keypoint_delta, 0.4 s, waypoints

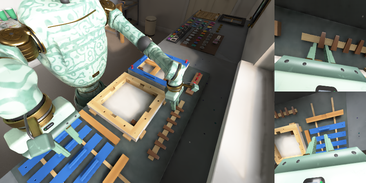R -164 328 100, 17 98 -13, -57 -1 -82, 26. L 201 531 361, 22 97 -15, -57 0 -82, 26. Base. Camera 562, 1 76 65, 100 -1 0

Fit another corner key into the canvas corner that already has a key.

R500500500 L499500500516500521486500479 B500500500
